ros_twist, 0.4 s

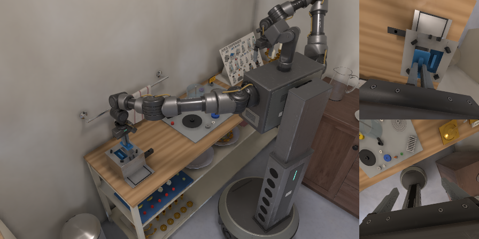R 372 -199 1178, 0 0 -100, 0 -100 0, 110. L 426 715 918, 0 -1 -100, -22 98 -1, 9. Base. Camera -732 1023 2094, 65 -37 -66, -52 -85 -4

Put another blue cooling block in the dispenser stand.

right_twist: {linear: {x: 0.000, y: 0.000, z: 0.000}, angular: {x: 0.00, y: 0.00, z: 0.00}}
right_gripper: {position: 0.110}
left_twist: {linear: {x: -0.001, y: 0.000, z: -0.009}, angular: {x: 0.01, y: 0.00, z: 0.01}}
left_gripper: {position: 0.007}
cmd_vel: {linear: {x: 0.000, y: 0.000}, angular: {z: 0.000}}
